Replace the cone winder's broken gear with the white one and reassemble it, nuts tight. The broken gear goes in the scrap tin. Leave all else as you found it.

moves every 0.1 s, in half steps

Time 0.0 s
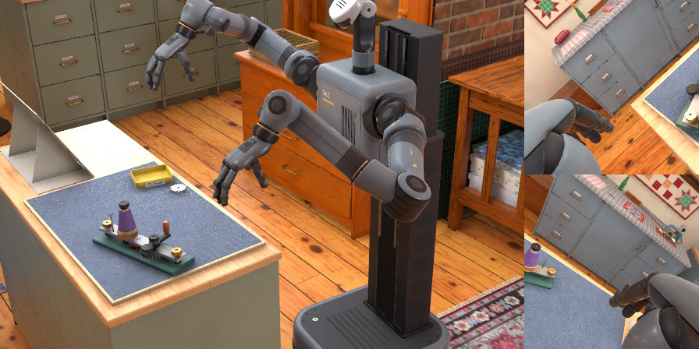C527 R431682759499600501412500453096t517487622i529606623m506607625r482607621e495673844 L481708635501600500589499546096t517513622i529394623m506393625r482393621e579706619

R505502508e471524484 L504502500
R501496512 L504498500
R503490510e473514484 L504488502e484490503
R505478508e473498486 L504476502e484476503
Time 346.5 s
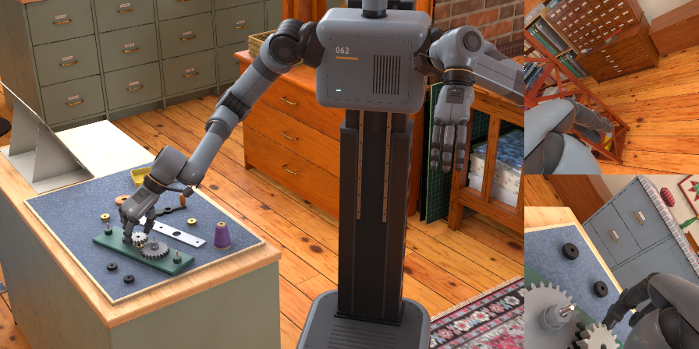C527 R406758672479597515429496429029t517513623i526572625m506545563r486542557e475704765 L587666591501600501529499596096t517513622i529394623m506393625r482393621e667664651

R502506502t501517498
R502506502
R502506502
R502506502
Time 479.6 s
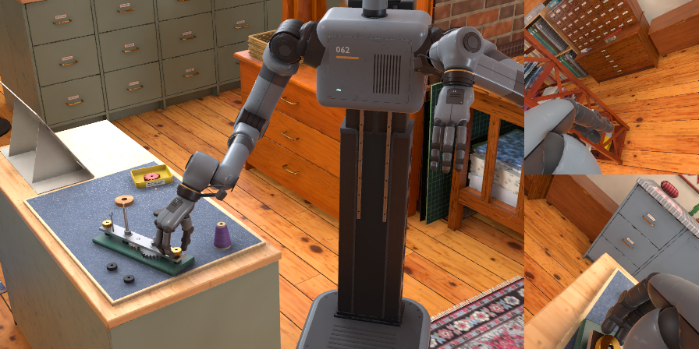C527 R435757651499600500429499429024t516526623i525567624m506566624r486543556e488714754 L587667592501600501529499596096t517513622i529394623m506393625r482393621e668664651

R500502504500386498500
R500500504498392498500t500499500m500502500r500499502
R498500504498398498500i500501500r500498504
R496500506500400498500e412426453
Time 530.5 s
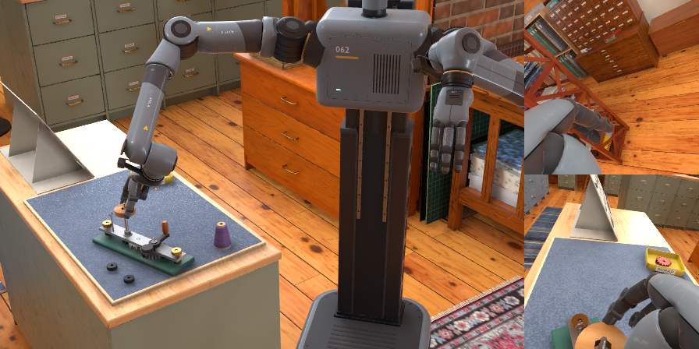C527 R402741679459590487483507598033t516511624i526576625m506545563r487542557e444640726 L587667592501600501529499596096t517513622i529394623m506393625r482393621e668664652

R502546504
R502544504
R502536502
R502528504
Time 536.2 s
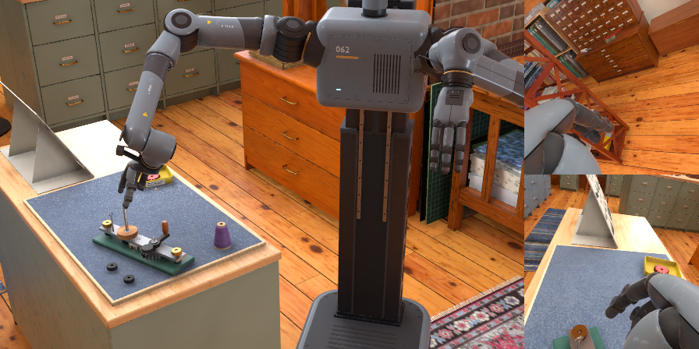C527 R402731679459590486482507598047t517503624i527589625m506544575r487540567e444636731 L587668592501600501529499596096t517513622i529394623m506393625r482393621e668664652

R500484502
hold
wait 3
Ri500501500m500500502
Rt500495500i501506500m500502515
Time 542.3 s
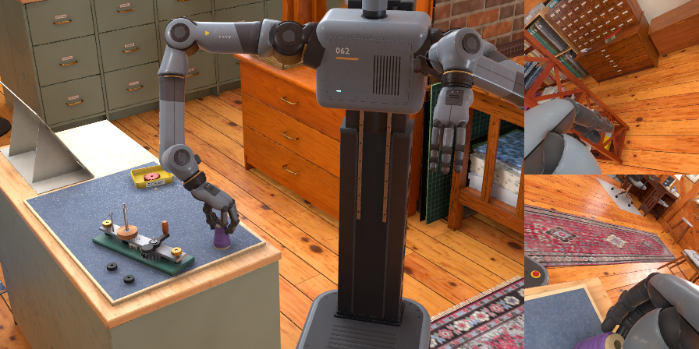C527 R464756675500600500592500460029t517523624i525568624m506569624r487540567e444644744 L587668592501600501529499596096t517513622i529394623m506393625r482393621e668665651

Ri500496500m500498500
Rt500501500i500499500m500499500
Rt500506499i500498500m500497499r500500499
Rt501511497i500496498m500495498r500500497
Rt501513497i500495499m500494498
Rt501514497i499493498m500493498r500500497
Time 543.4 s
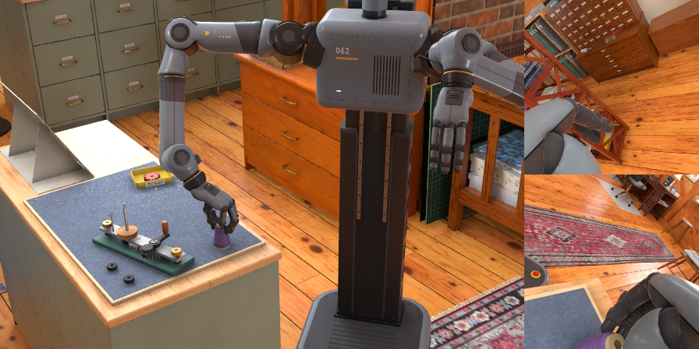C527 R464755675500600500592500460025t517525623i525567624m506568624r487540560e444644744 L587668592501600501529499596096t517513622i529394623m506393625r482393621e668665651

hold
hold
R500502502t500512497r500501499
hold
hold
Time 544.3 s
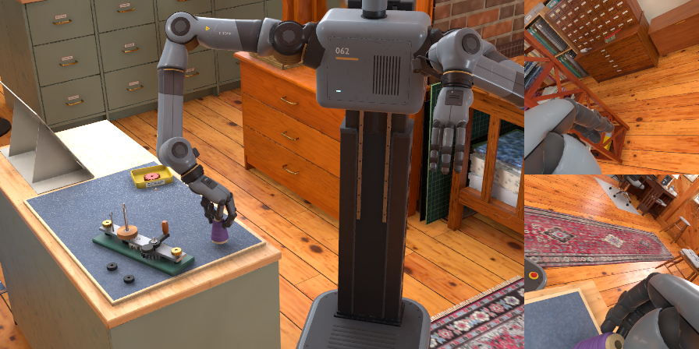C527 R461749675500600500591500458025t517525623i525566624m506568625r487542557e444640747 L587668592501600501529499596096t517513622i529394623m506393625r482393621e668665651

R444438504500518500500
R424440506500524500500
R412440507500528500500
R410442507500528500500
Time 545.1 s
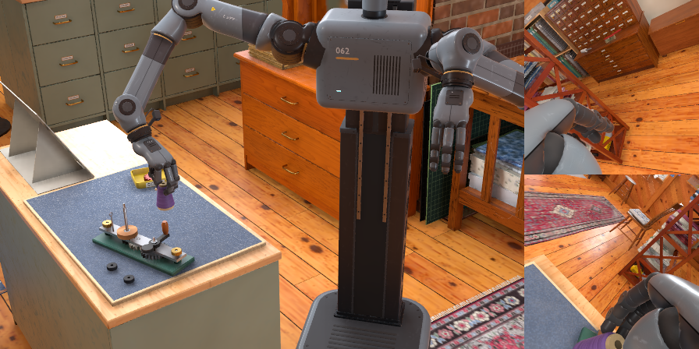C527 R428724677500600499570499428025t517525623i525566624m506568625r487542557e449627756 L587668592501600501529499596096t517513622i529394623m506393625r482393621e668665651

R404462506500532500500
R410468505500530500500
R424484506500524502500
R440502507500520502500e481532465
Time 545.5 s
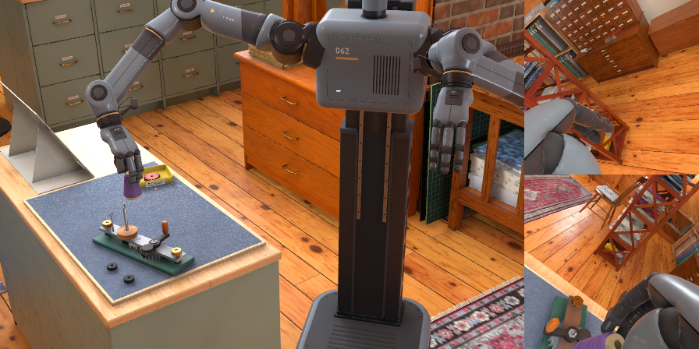C527 R405715677500600498550499414025t518525623i525566624m506567625r486543557e448629754 L587668592501600501529499596096t517513622i529394623m506393625r482393621e668665651

R464518505500512502500e483532467
R488526501500504502500e488530471
R500520504
hold
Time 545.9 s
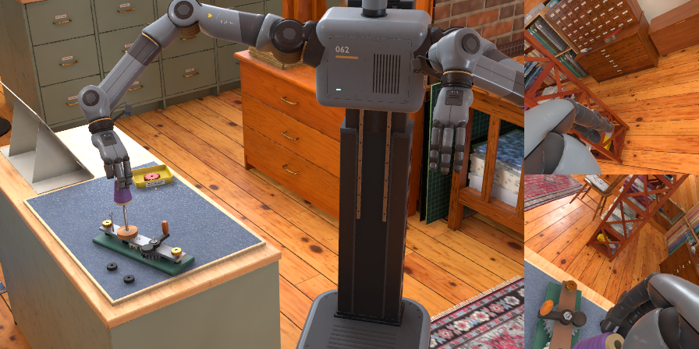C527 R400719678500600499545499411025t518525623i525566624m506567625r486543557e446632752 L587668592501600501529499596096t517513622i529394623m506393625r482393621e668664652

hold
hold
hold
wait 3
R504500504
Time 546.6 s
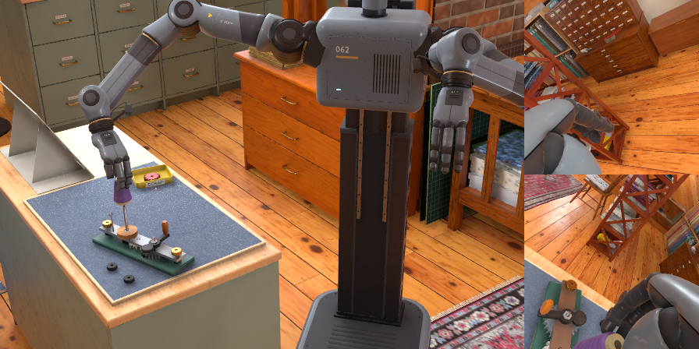C527 R400719678499600499545499411025t518525623i525566624m506567625r486543557e446632752 L587668592501600501529499596096t517513622i529394623m506393625r482393621e668664652

R506502502498502502500
R506504500
R504504500
R504506502
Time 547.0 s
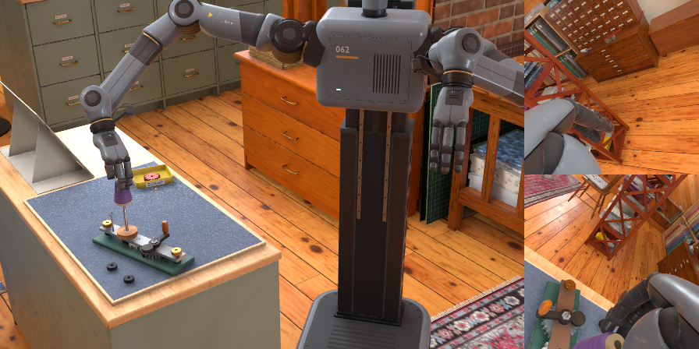C527 R401719677499600498544499410025t518525623i525566624m506567625r486543557e447632752 L587668592501600501529499596096t517513622i529394623m506393625r482393621e668664652

R502506502
R502506504
R504506504
R504506504
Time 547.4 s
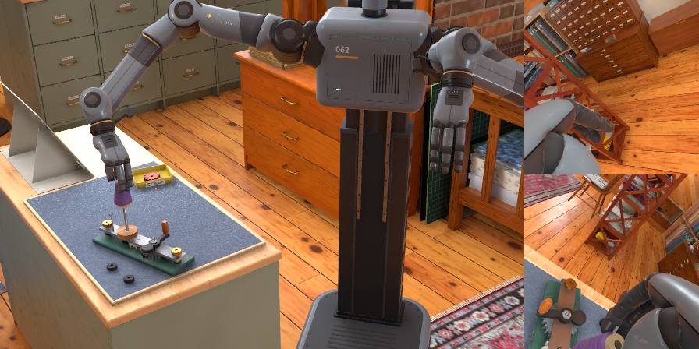C527 R401721677499600498544499410025t518525623i525566624m506567625r486543557e446632752 L587668592501600501529499596096t517513622i529394623m506393625r482393621e668664652

R502508504
R502510504500500502500
R504510504
R504510504
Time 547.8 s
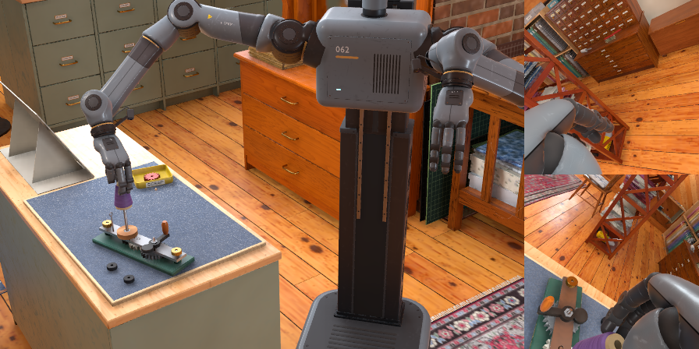C527 R400722677498600498545500410025t518525623i525566624m506567625r486543557e446633751 L587668592501600501529499596096t517513622i529394623m506393625r482393621e668664652

R502508502t500512497m500493497
R502506502
R504506504
R504506504
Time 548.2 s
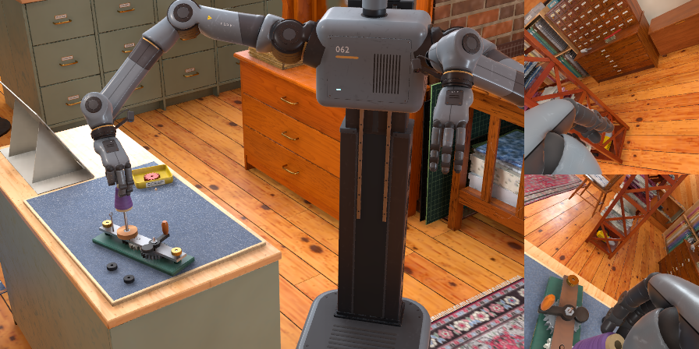C527 R400724677498600498544500410025t517525623i525566624m506567624r486543557e446634751 L587668592501600501529499596096t517513622i529394623m506393625r482393621e668664652

R502508504
R502510504
R502512504
R502510504
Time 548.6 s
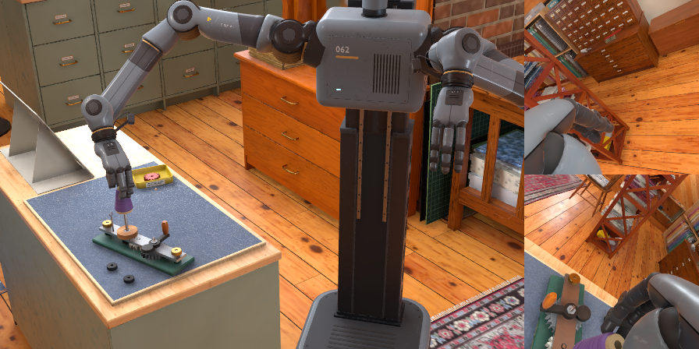C527 R400726677498600498544500410025t517525623i525566624m506567624r486543557e446635750 L587668592501600501529499596096t517513622i529394623m506393625r482393621e668664652

R504510502
R504510502
R502510504
R502512504
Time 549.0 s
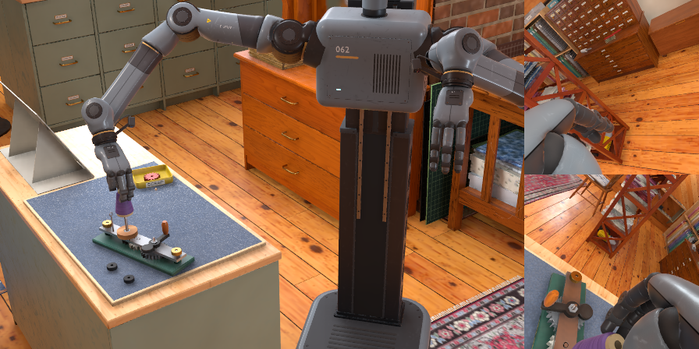C527 R400728677498600498544500410025t517525623i525566624m506567624r486543557e445636750 L587668592501600501529499596096t517513622i529394623m506393625r482393621e668664652

R502512504
R502510504
R502510504
R504512502
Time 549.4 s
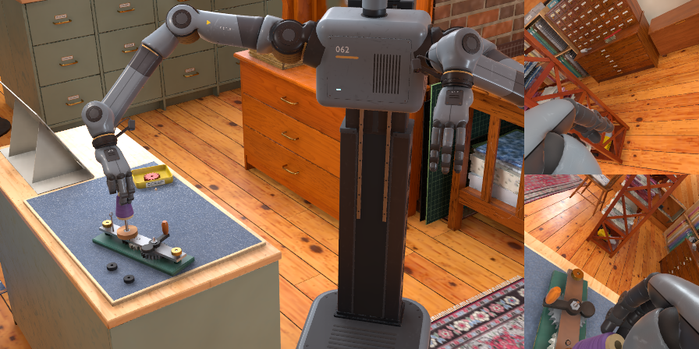C527 R400730677498600498544500410025t517525623i525566624m506567624r486543557e445637749 L587668592501600501529499596096t517513622i529394623m506393625r482393621e668664652

R504512502
R502510504
R502510504
R502510504
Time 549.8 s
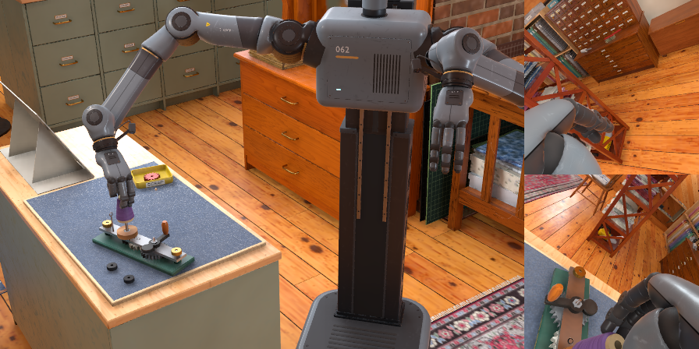C527 R400733677498600498544500410025t517525623i525566624m506567624r486543557e445638748 L587668592501600501529499596096t517513622i529394623m506393625r482393621e668664652

R502510504
R502510502
R504512502
R504512504
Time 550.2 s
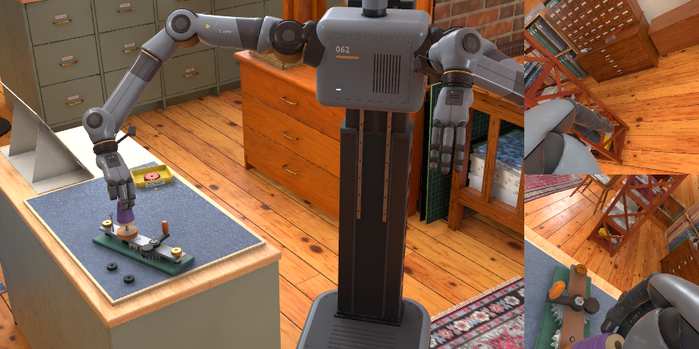C527 R400735677498600498544500410025t517525623i525566624m506567624r486543557e444640748 L587668592501600501529499596096t517513622i529394623m506393625r482393621e668664652

R502512504
R502510502
R502510502
R502510504
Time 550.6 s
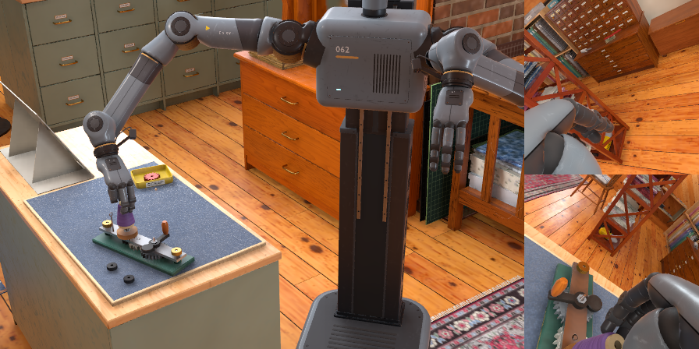C527 R400737677498600498544500410025t517525623i525566624m506567624r486543557e444641747 L587668592501600501529499596096t517513622i529394623m506393625r482393621e668664652

R502512504
R502512502
R502512502
R502510504
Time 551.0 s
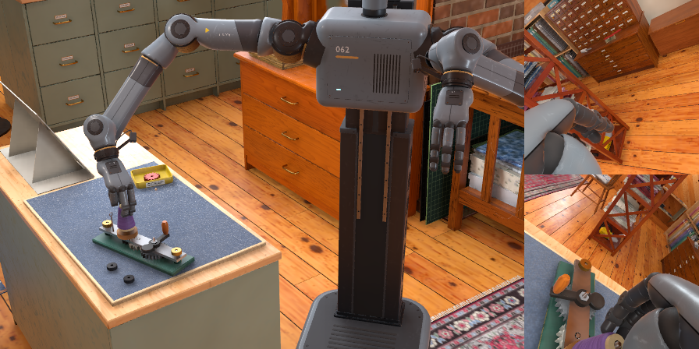C527 R400739677498600498544500410025t517525623i525566624m506567624r486543557e444643747 L587668592501600501529499596096t517513622i529394623m506393625r482393621e668664652

R502510504
R502508502
R502506502
R502506502
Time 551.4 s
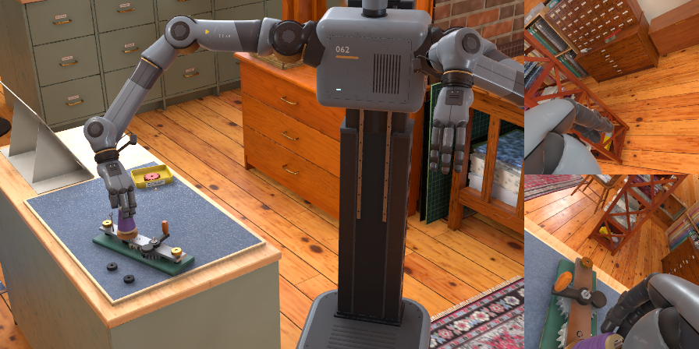C527 R400741677498600498544500410025t517525623i525566624m506567624r486543557e444644746 L587668592501600501529499596096t517513622i529394623m506393625r482393621e668664652

R502506502
R502506502
R502508504
R502500502
hold
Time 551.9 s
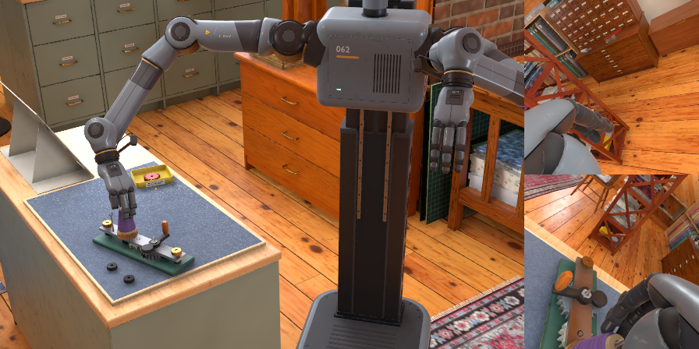C527 R400741677498600498544500410025t517524623i525566624m506567624r486543557e444644746 L587668593501600501529499596096t517513622i529394623m506393625r482393621e668664652

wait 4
Rt500510498i500496499m500496499
R502502504t500503500i500499500m500498500
Rt500499500i500501500m500501500
Rt500499500i500501500m500501500
Rt500498500i500502500m500502500
Rt500498500i500503500m500503500 L502502504
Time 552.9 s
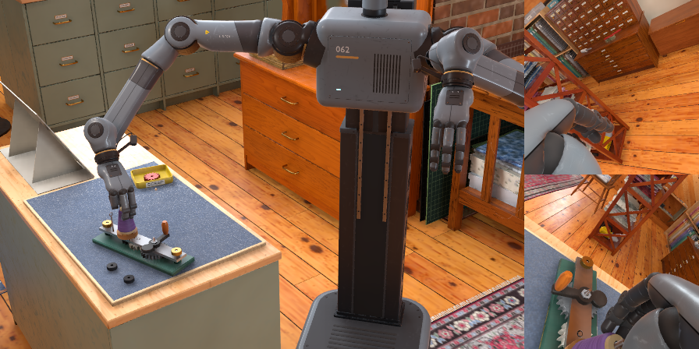C527 R400741677498600498544500410029t517522624i525567624m506568624r486543557e444644746 L587668592501600501529499596096t517513622i529394623m506393625r482393621e668664652

Rt500494500i501507500m500506500r500499501
Rt500490500i501512500m500511500r500499505
Rt500492500m500510500r500497507
Rr500498507
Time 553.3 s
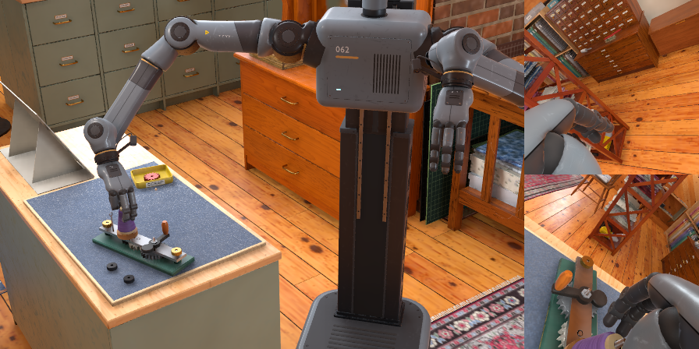C527 R400741677498600498544500410048t517514624i526578624m506578624r487541561e444644746 L587668593501600501529499596096t517513622i529394623m506393625r482393621e668664652

Ri500503500r500499505
Rr500500503
hold
Rr500500501
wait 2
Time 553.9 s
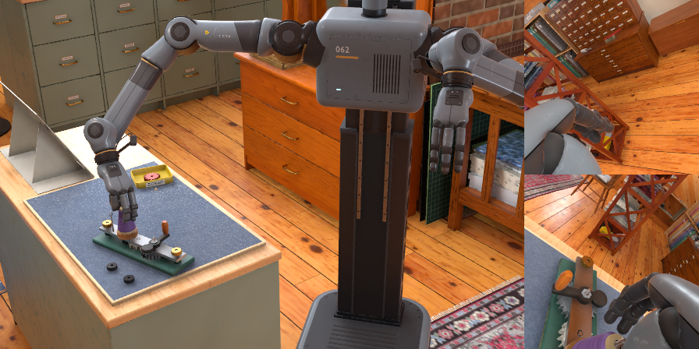C527 R400741677498600498544500410052t517512624i527581624m506581624r487540566e444644746 L587668593501600501529499596096t517513622i529394623m506393625r482393621e668664652

R504484504
R504466504
R502446502
R504436498500502498500t500503500i500497500m500498500
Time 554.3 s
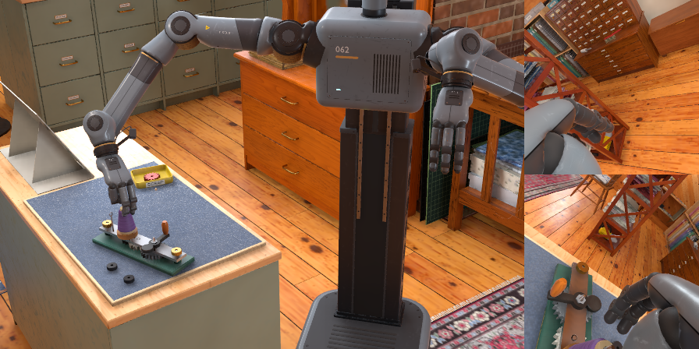C527 R400734677497600498544500410052t517512624i527581624m506581624r487540566e444639748 L587668593501600501529499596096t517513622i529394623m506393625r482393621e668664652

R508442477500514498500t500505500i500495500m500495500
R510460451500528498500
R514490425500540498500t500505500i500495500m500495500
R517518410500548500500t500501500i500499500m500500501
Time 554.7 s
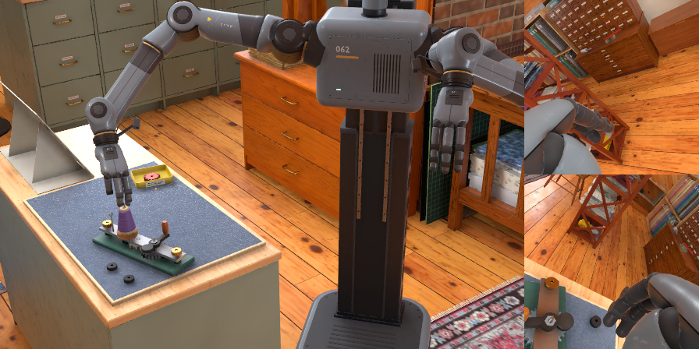C527 R402726666499600499526499403042t517517624i526576624m506576624r487540566e445635749 L587668593501600501529499596096t517513622i529394623m506393625r482393621e668664652

R519542410498548500500t500505500i500498500m500498500r500500499
R517556414498546498500t500499500i500501500m500499500r500500501
R516564420498544498500t500504499i500498500m500497499r500500499
R514566425498542500500t499500500i500499500m500499500r500500501
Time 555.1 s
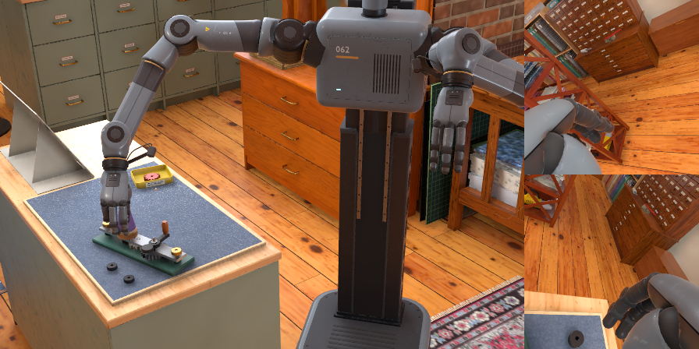C527 R404735649501600499495499400039t517519624i526575624m506574625r487540566e443643739 L587668593501600501529499596096t517513622i529394623m506393625r482393621e668664652

R513570439498534502500t500505500i500498500m500498500r500500499
R512572455498524502500t500509499i500496500m500496499r500500498
R508572479500512502500t500499500i500500501m500501500r500500501
R504570500i500501500m500502500r500500501
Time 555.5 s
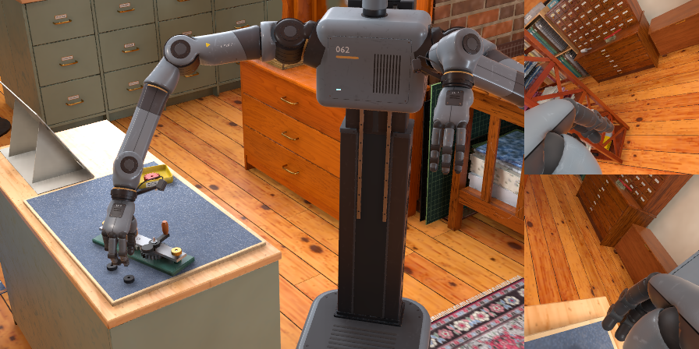C527 R406752636501600499472499404029t517526623i526572625m506571624r487540565e444653728 L587668592501600501529499596096t517513622i529394623m506393625r482393621e668664652

R502556506
R503540508
R502520506498502500500
hold
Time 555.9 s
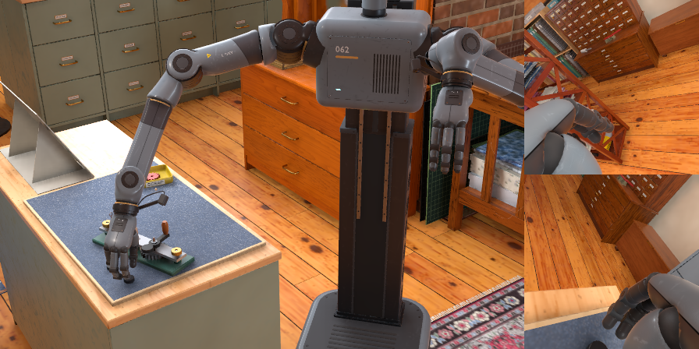C527 R406760636501600498472499404037t517520623i526574624m506574624r487540567e445661727 L587668593501600501529499596096t517513622i529394623m506393625r482393621e668664652

hold
hold
R503512508502500500500
R503524508
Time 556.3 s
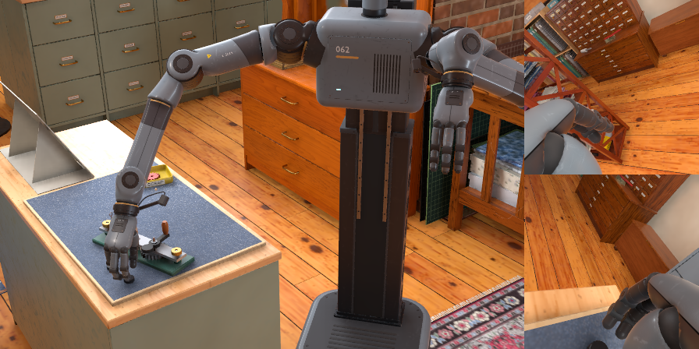C527 R406761636501600499471499404037t517520623i526574624m506574624r487540567e445662726 L587668593501600501529499596096t517513622i529394623m506393625r482393621e668664652

R502526506
R504522506
R502512506500500502500
hold
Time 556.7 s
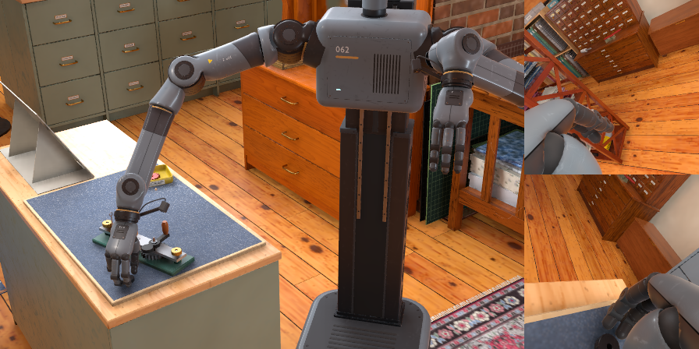C527 R406765636501600499471500404037t517520623i526574624m506574624r487540567e446665725 L587668592501600501529499596096t517513622i529394623m506393625r482393621e668664652

R502502506
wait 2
R502502506
R502504506
R502506506
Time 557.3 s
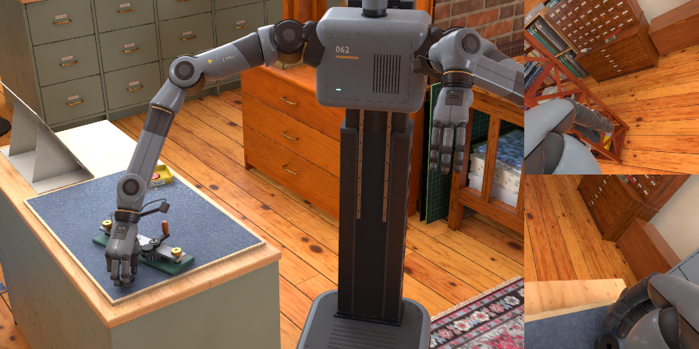C527 R406766636500600499472499404037t517520623i526574624m506574624r487540567e446666725 L587668593501600501529499596096t517513622i529394623m506393625r482393621e668664652

R504506506
R504506506
R502506506
R502500504
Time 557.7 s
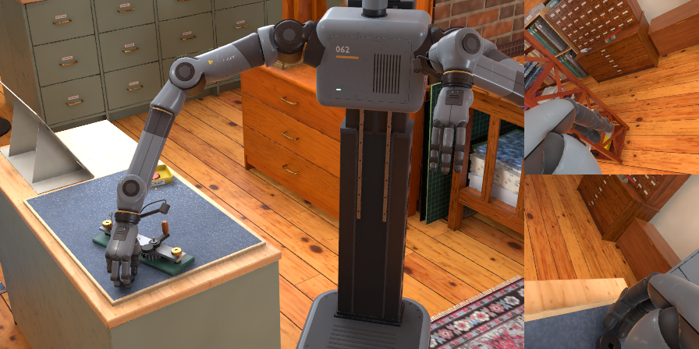C527 R406766636500600499472499404037t517520623i526573624m506574624r487540567e447666725 L587668593501600501529499596096t517513622i529394623m506393625r482393621e668664652

R502500506
hold
hold
R504500506
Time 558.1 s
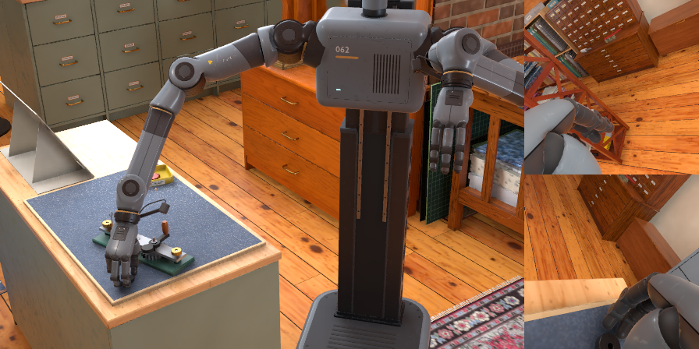C527 R406766636500600499472499404037t517520623i526574624m506574624r487540567e446666725 L587668593501600501529499596096t517513622i529394623m506393625r482393621e668664652

hold
Rt500501500
Rt500505500i500496500m500496500 L502502504
hold
Ri500496500m500496500
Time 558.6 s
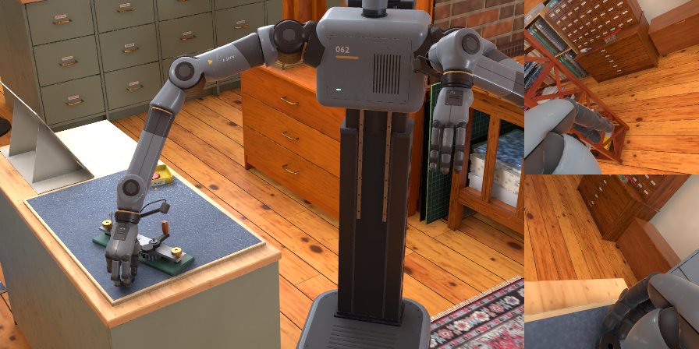C527 R406766636500600499472499404031t517523623i526571624m506571624r487540567e446666725 L587668593501600501529499596096t517513622i529394623m506393625r482393621e668664652

Rt500504500i500496500m500496500
Ri500496500m500496500
R502502506t500503500i500496500m500496500
Rt500503500i500496500m500496500
Rt500503500i500496500m500496500
